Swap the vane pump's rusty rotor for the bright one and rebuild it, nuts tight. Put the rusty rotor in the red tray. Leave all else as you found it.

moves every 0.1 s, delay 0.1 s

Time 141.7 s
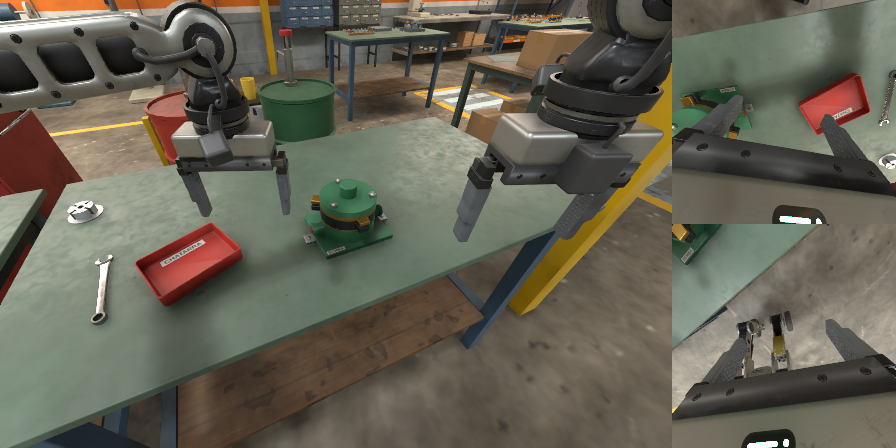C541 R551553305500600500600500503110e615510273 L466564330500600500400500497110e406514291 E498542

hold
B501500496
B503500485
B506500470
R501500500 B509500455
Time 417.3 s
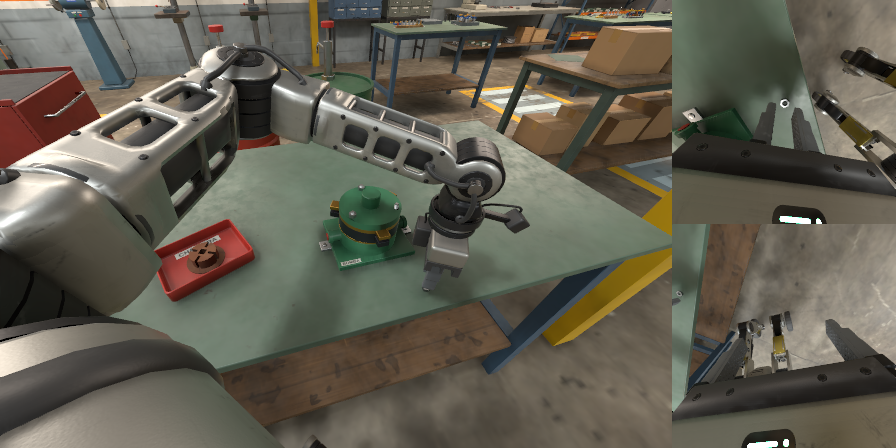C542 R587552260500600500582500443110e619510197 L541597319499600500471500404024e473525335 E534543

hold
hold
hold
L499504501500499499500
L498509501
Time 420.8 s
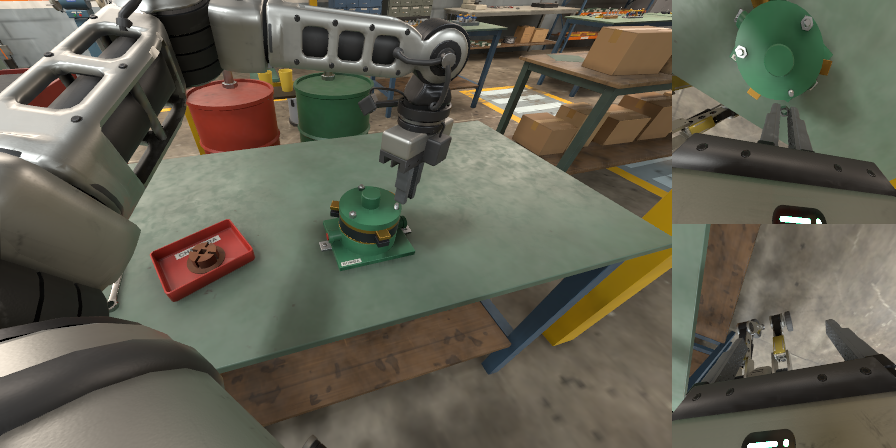C542 R587552260500600500582500443110e619510197 L530570344500600500567500574012e459509334 E534543

L497507507500477500500
L499512503500489500500
L500512501
L500506500
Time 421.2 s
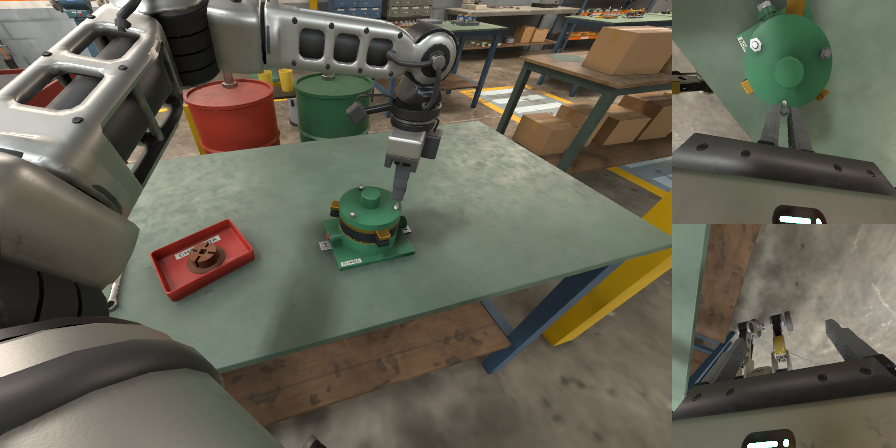C542 R587552260500600500582500443110e619510197 L529573347500600500536500593012e458510334 E534543

hold
hold
L501503500
L503506499
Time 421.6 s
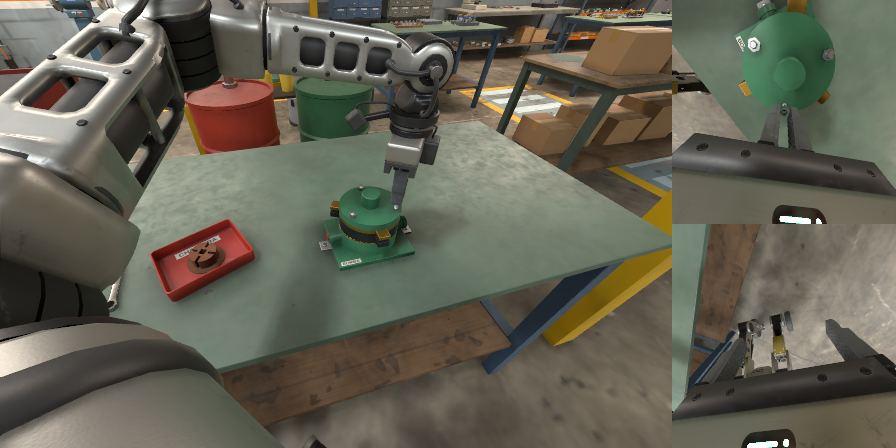C542 R587552260500600500582500443110e619510197 L529575347500600500536500593012e458510334 E534543

L502507499
L501506500e502500500
L500506500e501500500
L500505500e501500500
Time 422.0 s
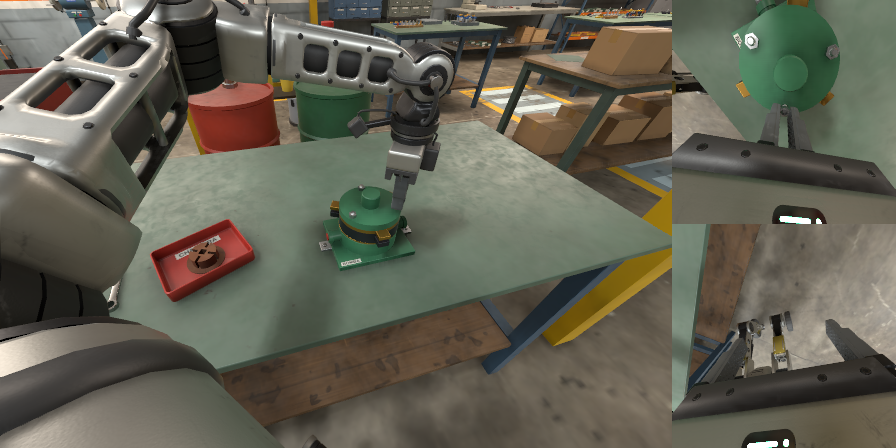C542 R587552260500600500582500443110e619510197 L529577347500600500536500593012e459511334 E534543

hold
hold
hold
L500502500500503500500
L500502500500523500500
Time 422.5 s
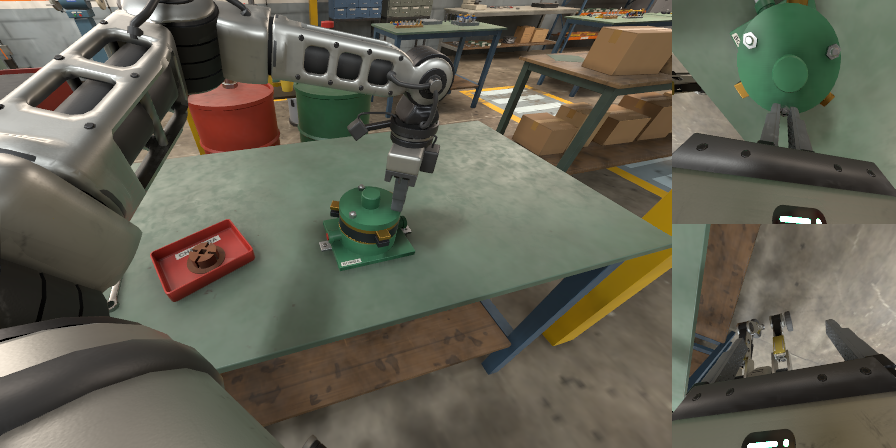C542 R587552260500600500582500443110e619510197 L529578347500600500536500593012e459511334 E534543

L500502500500545500500
L500502500500554500500
L500502500500556500500
L500502500500557500500
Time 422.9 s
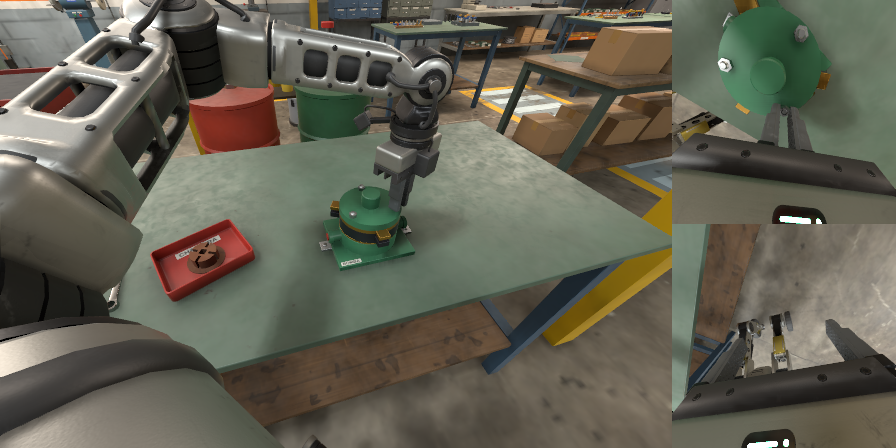C542 R587552260500600500582500443110e619510197 L529578347500600500580500561012e459513335 E534543

L501502501500557500500
L501502501500556500500e501504501
L501502501500556500500
L502502501500556499500
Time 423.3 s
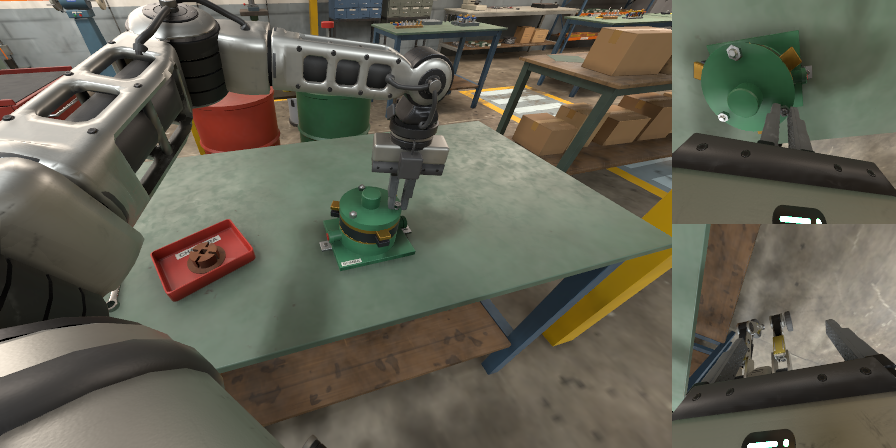C542 R587552260500600500582500443110e619510197 L529578347500600500598500480012e459515335 E534543

L502502501500557499500
L503502501500557499500
L503502500500556499500e500502500
L503502500500556499500
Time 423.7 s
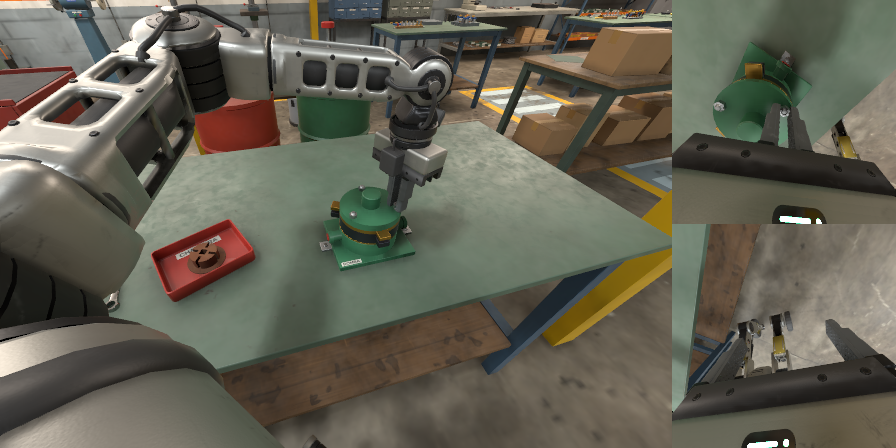C542 R587552260500600500582500443110e619510197 L529578347499600500550500413012e458518336 E534543

L503502500500557499500
L504502499500557499500
L504502499500557499500
L503502498499557499500
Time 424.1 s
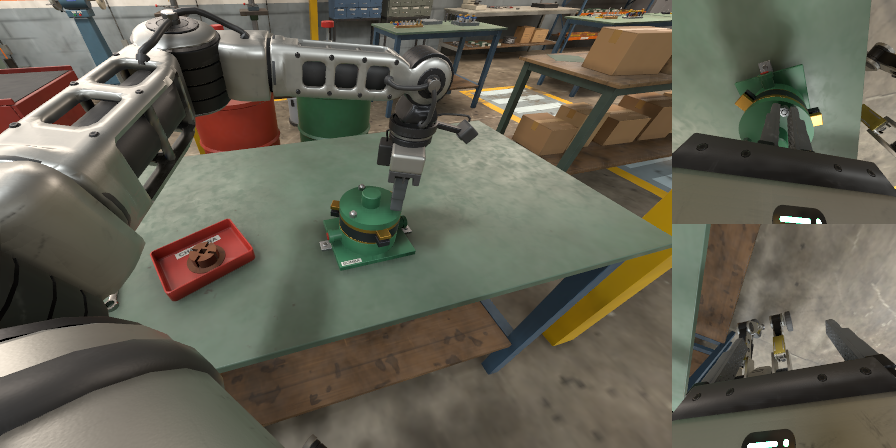C542 R587552260500600500582500443110e619509197 L529578348499600501468500405012e458518336 E534543

L503502498499557499500e499500500
L503502498499557500500
L503501497499557500500
L502501497499557500500
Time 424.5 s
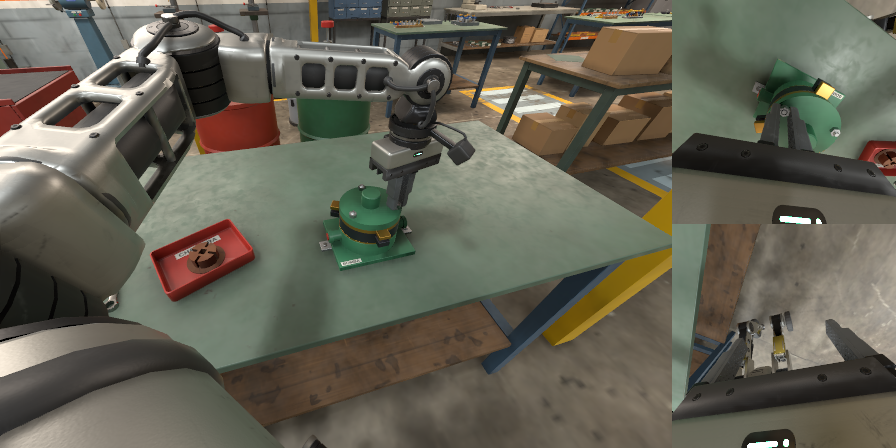C542 R587552260500600500582500443110e619509197 L529578348500600501408500462012e458519336 E534543

L502501497499557500500
L502501497499556500500
L501501497499556500500
L501501497499557500500
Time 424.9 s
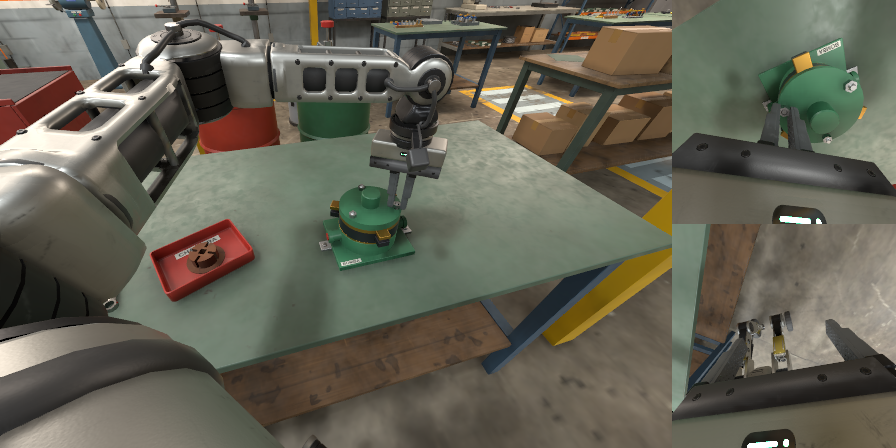C543 R587552260500600500582500443110e619509197 L529578348500600501410500544012e458521336 E534543

L501501497499553500500e500500500
L500501498499533500500
L500501498500512500500
hold
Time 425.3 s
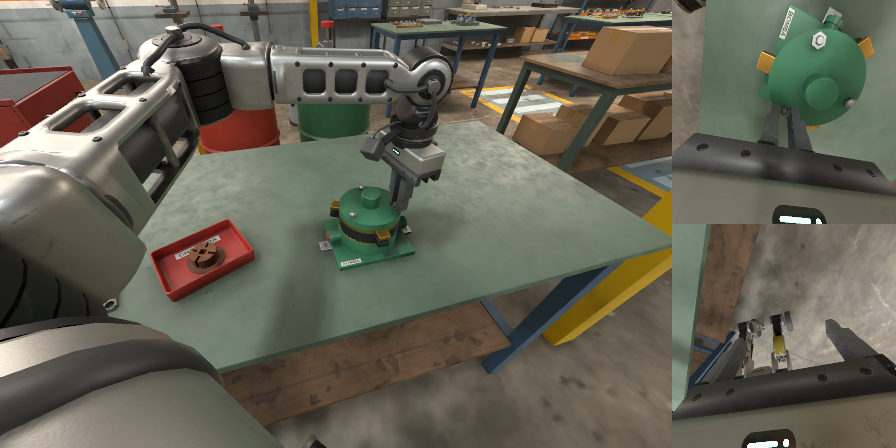C542 R587552260500600500582500443110e619510197 L529578348500600500459500591012e458521336 E534543

hold
L500500500500500500500
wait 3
L500500500500500500510
L500500500500500500508
